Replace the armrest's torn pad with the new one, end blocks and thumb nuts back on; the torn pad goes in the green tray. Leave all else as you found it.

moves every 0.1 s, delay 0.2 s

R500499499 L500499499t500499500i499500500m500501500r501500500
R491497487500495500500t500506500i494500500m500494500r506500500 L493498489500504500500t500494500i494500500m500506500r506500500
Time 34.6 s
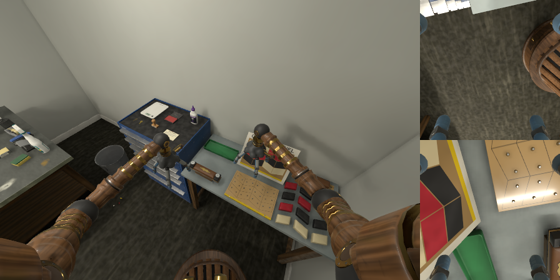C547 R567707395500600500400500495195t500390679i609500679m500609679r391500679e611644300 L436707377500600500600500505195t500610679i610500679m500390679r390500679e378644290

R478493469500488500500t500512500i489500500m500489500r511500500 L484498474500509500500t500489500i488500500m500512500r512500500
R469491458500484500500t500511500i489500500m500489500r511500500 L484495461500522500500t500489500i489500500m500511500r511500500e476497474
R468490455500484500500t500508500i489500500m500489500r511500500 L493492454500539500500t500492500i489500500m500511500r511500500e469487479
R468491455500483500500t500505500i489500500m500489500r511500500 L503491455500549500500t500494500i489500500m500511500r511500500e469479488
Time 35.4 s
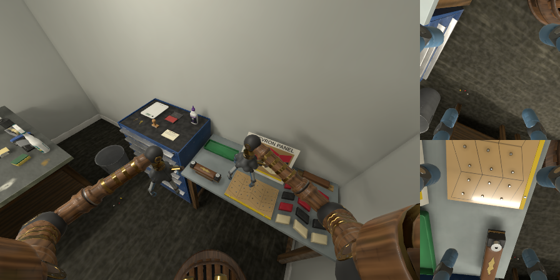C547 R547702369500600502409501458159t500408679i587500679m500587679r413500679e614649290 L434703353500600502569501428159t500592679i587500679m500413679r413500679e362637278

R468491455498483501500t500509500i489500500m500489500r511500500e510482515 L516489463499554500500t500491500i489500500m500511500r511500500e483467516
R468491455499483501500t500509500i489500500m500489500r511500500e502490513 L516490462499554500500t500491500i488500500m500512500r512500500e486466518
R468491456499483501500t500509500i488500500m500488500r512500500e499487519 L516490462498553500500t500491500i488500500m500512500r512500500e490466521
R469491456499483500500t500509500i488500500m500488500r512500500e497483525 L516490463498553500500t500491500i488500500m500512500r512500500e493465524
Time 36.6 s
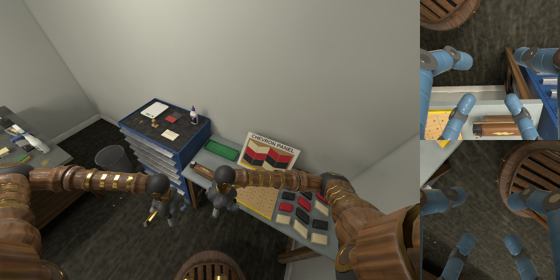C547 R511693319500600500455500411076t500447679i543500679m500543679r457500679e615632312 L452692311500600501402501478076t500553679i543500679m500458679r458500679e351598301

Rt500511500i495500500m500495500r505500500 Lt500487499i495500499m500505499r505500499
Rt500508500i499500500m500499500r501500500 Lt500496498i493500497m500507497r507500497
Rt500507496i485500494m500485494r515500494 L501499498t500488494i478500490m500522490r522500490
Rt500502500i499500500m500499500r501500500 Lt500496501i500500501m500500501r500500501
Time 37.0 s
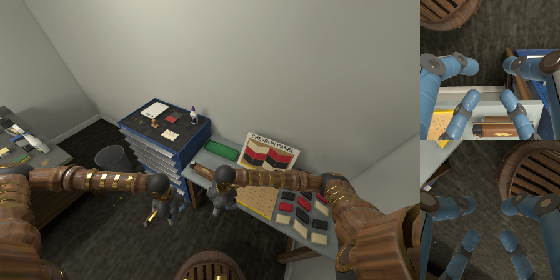C547 R511693320500600500455500411051t500463679i533500679m500533679r467500679e614632312 L452693311501600500403501477049t500536679i533500679m500467679r467500679e351598301

Rt500504499i495500498m500495498r505500498 Lt500492498i491500496m500509496r509500496
Rt500513495i484500492m500484492r515500492 Lt500505503i511500505m500489505r489500505
Rt500501501i504500502m500504502r496500502 Lt500500501i503500501m500497501r497500501
Rt500502500i497500499m500497499r503500499 Lt500503503i509500504m500491504r491500504
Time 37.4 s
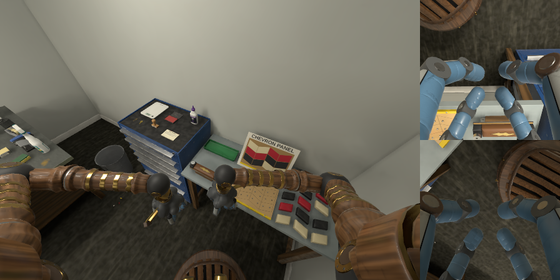C547 R511693320500600500455500411038t500469677i526500676m500526676r474500676e614632312 L452692311501600500403501477031t500528676i522500675m500478675r478500675e351598301

Rt500493504i513500506m500512506r488500506 Lt500500501 B504504495
Rt500496502i508500503m500508503r492500503 Lm500496501 B511509488
B518515481
Li501500500r499500500 B525521474
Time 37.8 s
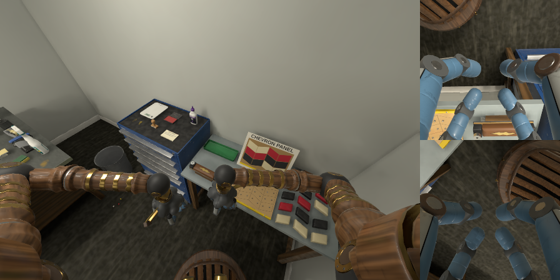C547 R511693320500600500455500411037t500470678i527500677m500527677r473500677e614632313 L452692312500600500403501477043t500532679i531500679m500469679r469500679e350598301

R498500501 L498500501499500500500 B531526467
L498500500 B536530461
B541533456
B545536452
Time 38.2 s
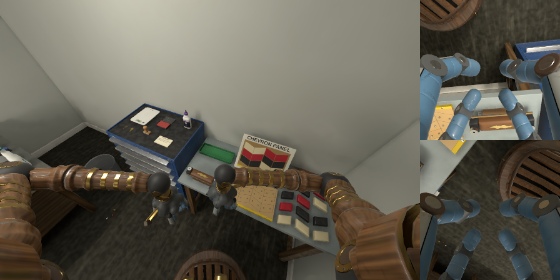C547 R511693321500600500455500411044t500468679i531500679m500532679r468500679e615632313 L452692312500600500403500477044t500532679i532500679m500468679r468500679e351598298

B547538449
B549539447
B549539447
B549539448
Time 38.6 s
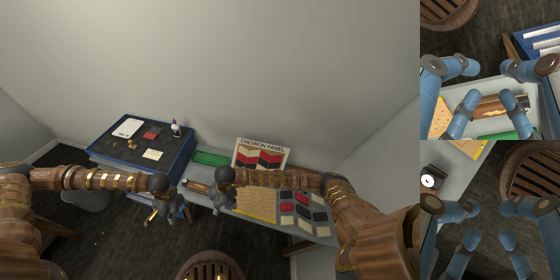C547 R511693320500600500455500411044t500468679i531500679m500532679r468500679e615632313 L452692311500600500403500477044t500532679i532500679m500468679r468500679e352598296

B547538450
B544535453
B539532457
B535529462
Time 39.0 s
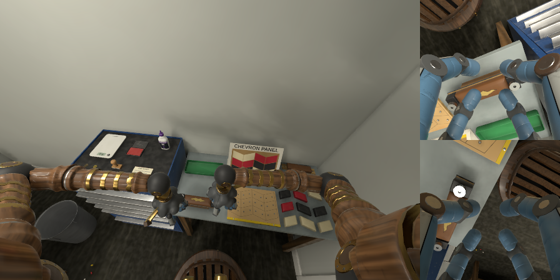C547 R512693320500600500455500411044t500468679i531500679m500532679r468500679e616632312 L452693311501600499403500477044t500532679i532500679m500468679r468500679e352598296

B529524468
B523519475
B516514482
B509508490
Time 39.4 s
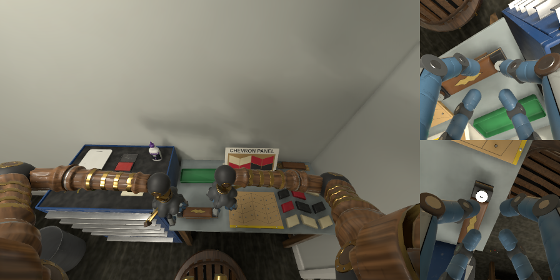C547 R512693319500600500455500411044t500468679i531500679m500532679r468500679e615631311 L452693310501600499403500477044t500532679i532500679m500468679r468500679e352598301

hold
hold
hold
hold
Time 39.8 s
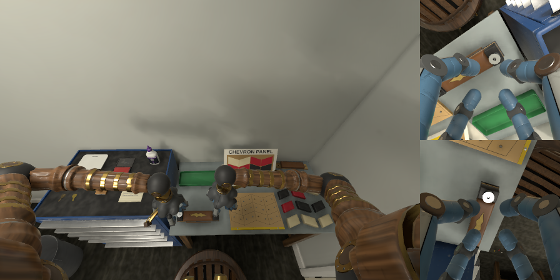C547 R512693319500600500455500411044t500468679i531500679m500532679r468500679e615632311 L452692310501600499403500477044t500532679i532500679m500468679r468500679e352598301

hold
hold
hold
hold
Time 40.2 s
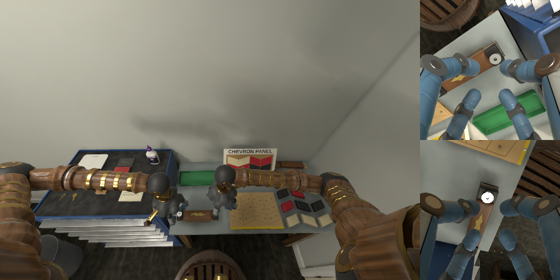C547 R511693320500600500455500411044t500468679i531500679m500532679r468500679e614632312 L452692311500600499403500477044t500532679i532500679m500468679r468500679e351598302

hold
R495516498 L502516505
R489532497 L502533513
R487538497 L502539516
